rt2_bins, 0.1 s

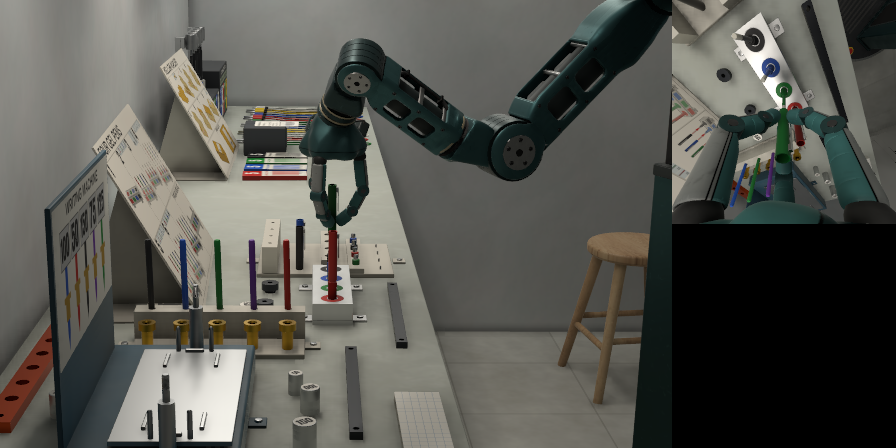R 231 469 149, 0 0 -100, -100 -7 0, 8, tips 0 -14 152, 11 6 152, -10 6 152. Base. Camera -1227 1226 564, 86 -45 -25, -46 -89 1

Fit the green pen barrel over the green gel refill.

0 128 128 121 128 128 128 255 128 128 128 128 128 128 128 128 128 128 128 128
